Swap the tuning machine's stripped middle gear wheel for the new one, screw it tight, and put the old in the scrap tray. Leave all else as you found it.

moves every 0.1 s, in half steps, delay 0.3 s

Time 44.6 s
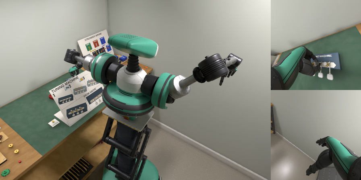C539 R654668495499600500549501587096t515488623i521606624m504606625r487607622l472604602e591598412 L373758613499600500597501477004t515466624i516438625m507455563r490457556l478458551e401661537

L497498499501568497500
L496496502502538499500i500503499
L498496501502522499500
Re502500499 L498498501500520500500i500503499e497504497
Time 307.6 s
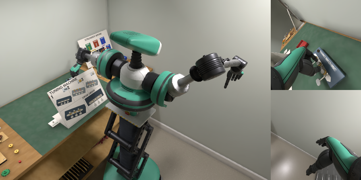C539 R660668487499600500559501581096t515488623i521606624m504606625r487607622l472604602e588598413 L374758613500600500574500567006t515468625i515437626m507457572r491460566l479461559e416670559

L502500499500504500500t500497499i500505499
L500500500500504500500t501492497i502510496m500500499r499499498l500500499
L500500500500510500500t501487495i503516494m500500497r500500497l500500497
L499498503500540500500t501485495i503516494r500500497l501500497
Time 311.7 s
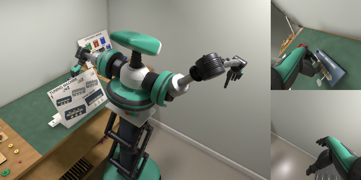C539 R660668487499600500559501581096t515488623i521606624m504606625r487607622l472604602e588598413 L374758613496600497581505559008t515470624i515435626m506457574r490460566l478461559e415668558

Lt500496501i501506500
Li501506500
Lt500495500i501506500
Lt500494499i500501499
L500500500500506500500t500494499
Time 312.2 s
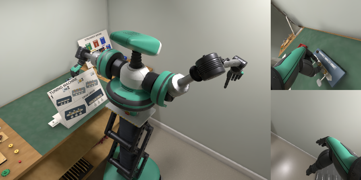C539 R660668487499600500559501581096t515488623i521606624m504606625r487607622l472604602e588598413 L374758613496600497581505559005t515468625i516439626m506457574r490460566l478461559e415668558

L498498501500542500500t500494498i501510497
L497498499500582500500t501484494i503522493m500500497r500499498l501500498
L499498494500604500500t504474488i506532486r500500497
L499498491499610498500t504470486i506532484m500500497l501499497
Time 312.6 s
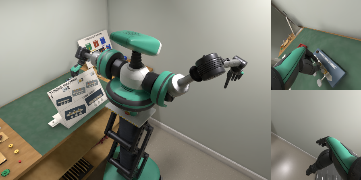C539 R660668487499600500559501581096t515488623i521606624m504606625r487607622l472604602e588598413 L374758613496600497582505558001t515464625i516439626m506456574r490460566l478461559e415668558

L499498494499600498500t502470486m500500497r500500497
L500498496499586498500t498470486i506531484m500500497r500500497l500500498
L500498500499574498500t494471487m500500497l500500498
L501498502499562498500t492472487m500500497r499500497l500500498
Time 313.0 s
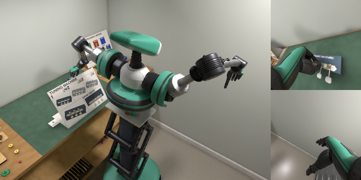C539 R660668487499600500559501581096t515488623i521606624m504606625r487607622l472604602e588598413 L373758613494600501599506484000t521463624i516443626m506456571r491460563l479460556e414644557

L503498501501540497500
Lt491476489i506529486m500500497r500499497l500499498
Lt491474487i507532483m500500497l500499498
Lt491474487m500500497
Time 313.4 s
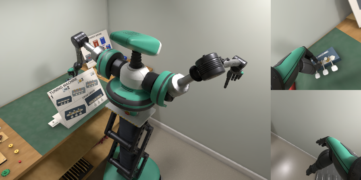C539 R660668487499600500559501581096t515488623i521606624m504606625r487607622l472604602e588598413 L373758612495600502579505439000t523461624i516443626m506456567r490460559l479460554e413640555

Lt506480490i506527485m500499498r500499499l500499499
L509486508t504509504i500498501m500500504r500500504l500501503
L509472508t504505504i500502501m500501511r500501509l501502508
L509472511503500501500t502503503
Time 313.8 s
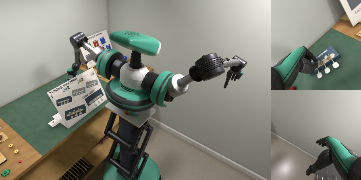C539 R660668487499600500559501581096t515488623i521606624m504606625r487607622l472604602e588598413 L372758611496600502577505436000t511453620i517447625m506456564r490459557l478459552e413640554

Li501505499
L499498503t502486495i503516494m500500499r499500500l500500499
Lt503476490i505525489m500500497r500500497l500500497
Lt502485495i502516494m500500497r500500497l501500497
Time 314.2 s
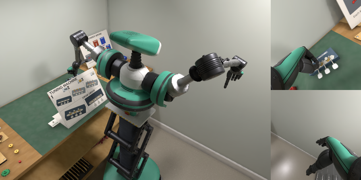C539 R660668487499600500559501581096t515488623i521606624m504606625r487607622l472604602e588598413 L374754613496600503577505436000t514459624i516447626m506457574r491460565l479461559e414636554

Lt502496498i501505498m500500497r500500497l501499497
Lt502498499i501502499m500500497r500500497
Lt501499499i500499500r500499498l499499499
Lt501497499i500498500m500500501r500499501l500500502
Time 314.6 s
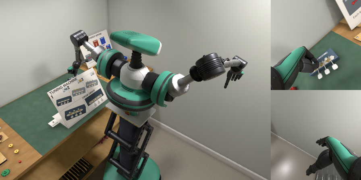C539 R660668487499600500559501581096t515488623i521606624m504606625r487607622l472604602e588598413 L373754613496600503577505436000t513458624i517450625m506457571r490460563l479461556e414637554

Lt501496499i500499500m500500503r500500503l500501503
L500498500m500500503
Lm500500502r500500502
Li500499500l500500501
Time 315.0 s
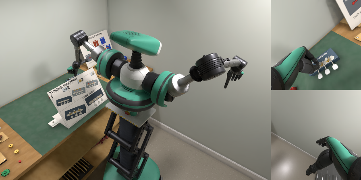C539 R660668487499600500559501581096t515488623i521606624m504606625r487607622l472604602e588598413 L373754613496600503577505436000t514461624i517450625m506457570r490459562l479460556e414637554

Lm500500501
hold
Lr500500501
Lt501497499i500498500
Lt501501499i500494501m500500501l500500501
Lt501507500i499488502
Lt500511500i498482502m500500501r500500501
Lt500509500i498487500
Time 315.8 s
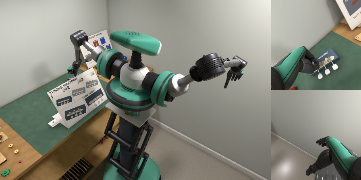C539 R660668487499600500559501581096t515488623i521606624m504606625r487607622l472604602e588598413 L373754613496600503577505436000t514461625i518450625m506457573r490460565l479461558e414636554

Lt500504500
Li499498498
hold
hold
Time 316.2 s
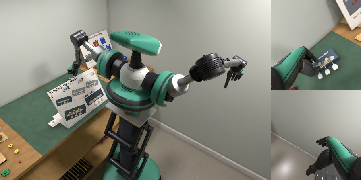C539 R660668487499600500559501581096t515488623i521606624m504606625r487607622l472604602e588598413 L373754613496600503577505436009t514471624i516437627m506457574r490460566l478461559e414636554

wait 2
Lt501499500
hold
Lt500499500
hold
L500500500499500498500
L498506501495500496500
L498512504493500492500
L499516505
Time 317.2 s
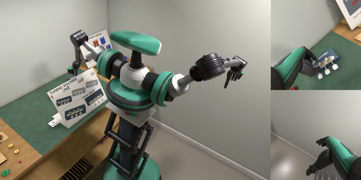C539 R660668487499600500559501581096t515488623i521606624m504606625r487607622l472604602e588598413 L373754613496600503577505436009t515470624i515435626m506457574r490460566l478461559e414636554

L499514503
L500510500
hold
hold
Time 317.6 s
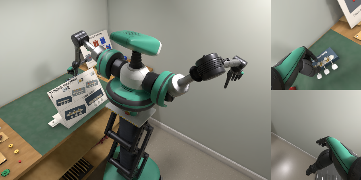C539 R660668487499600500559501581096t515488623i521606624m504606625r487607622l472604602e588598413 L373756613500600500577500436009t515470624i515435626m506457574r490460566l478461559e415638556

hold
hold
hold
L500498500500494500500
L499498503501472502500
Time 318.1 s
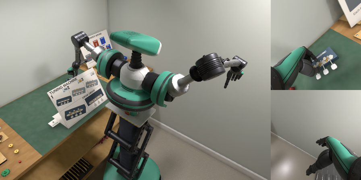C539 R660668487499600500559501581096t515488623i521606624m504606625r487607622l472604602e588598413 L373757613500600500577500436009t515470624i515435626m506457574r490460566l478461559e415639556

L499498503502446503500
L501500502500428504500
L503502501499418503500
L503502501499414503500
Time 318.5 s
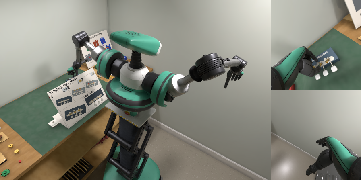C539 R660668487499600500559501581096t515488623i521606624m504606625r487607622l472604602e588598413 L373757614498600501588502452009t515470624i515435626m506457574r490460566l478461559e417640559

L502502499500416504500
L502502499500424504500
L500502500499440503500
L500500500499466503500
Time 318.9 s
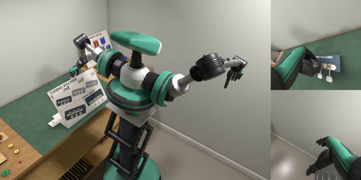C539 R660668487499600500559501581096t515488623i521606624m504606625r487607622l472604602e588598413 L373757614496600500599504510009t515470624i515435626m506457574r490460566l478461559e415649559

hold
hold
hold
hold
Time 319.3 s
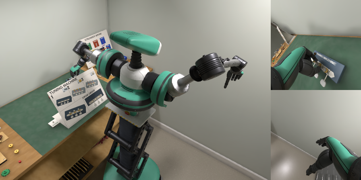C539 R660668487499600500559501581096t515488623i521606624m504606625r487607622l472604602e588598413 L373758614495600498592505538009t515470624i515435626m506457574r490460566l478461559e414658558

hold
L503500501t500497500i500504500
Lt500495500i500506500
L503500501i501506500
Lt500496500i501507500
